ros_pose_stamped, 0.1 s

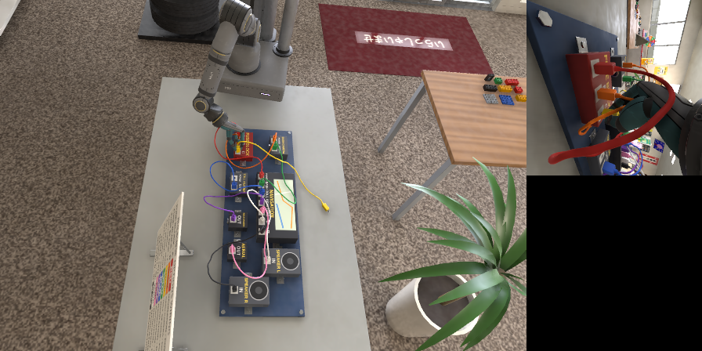R 442 38 67, 60 23 -76, -31 95 4, 0, tips 10 32 103, 13 51 106, 5 38 52. Base. Camera 1234 108 1184, -52 3 -85, -11 99 11
pose: {position: {x: 0.4422, y: 0.0381, z: 0.0668}, orientation: {x: -0.139, y: 0.929, z: 0.073, w: 0.335}}
gripper: {position: 0.0004}
thumb: {thumb_x: 0.0097, thumb_y: 0.0316, thumb_z: 0.1032}
index: {index_x: 0.0129, index_y: 0.0511, index_z: 0.1056}
middle: {middle_x: 0.0053, middle_y: 0.0381, middle_z: 0.0524}
base: {forward: 0.0000, left: 0.0000, turn_left: 0.000}

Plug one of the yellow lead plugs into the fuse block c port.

pose: {position: {x: 0.4418, y: 0.0366, z: 0.0598}, orientation: {x: -0.138, y: 0.930, z: 0.068, w: 0.334}}
gripper: {position: 0.0000}
thumb: {thumb_x: 0.0167, thumb_y: 0.0617, thumb_z: 0.0869}
index: {index_x: 0.0196, index_y: 0.0177, index_z: 0.0868}
middle: {middle_x: 0.0052, middle_y: 0.0382, middle_z: 0.0524}
